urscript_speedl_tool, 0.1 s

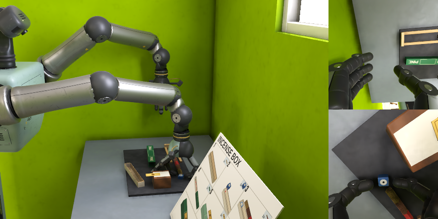R 61 620 1253, 0 100 -1, -94 1 35, 32, tips 0 -26 129, 23 103 129, 0 24 130, -23 103 129. L -14 466 1619, 0 100 0, -1 0 -100, 39, tips 0 29 145, 23 -28 147, 0 -28 147, -23 -28 147. Base. Camera 637, 0 28 96, 100 0 0

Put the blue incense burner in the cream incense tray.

speedl(in_tool([0.001, 0.001, 0.010, 0.00, 0.00, 0.00]), a=5) # right
rq_move(190) # right
set_thumb([0.000, 0.000, 0.000]) # right
set_index([0.000, 0.000, 0.000]) # right
set_middle([0.000, 0.000, 0.000]) # right
set_ring([0.000, 0.000, 0.000]) # right
speedl(in_tool([0.000, 0.000, 0.000, 0.00, 0.00, 0.00]), a=5) # left
rq_move(176) # left
set_thumb([0.000, 0.000, 0.000]) # left
set_index([0.000, 0.000, 0.000]) # left
set_middle([0.000, 0.000, 0.000]) # left
set_ring([0.000, 0.000, 0.000]) # left
set_base([0.000, 0.000, 0.00])
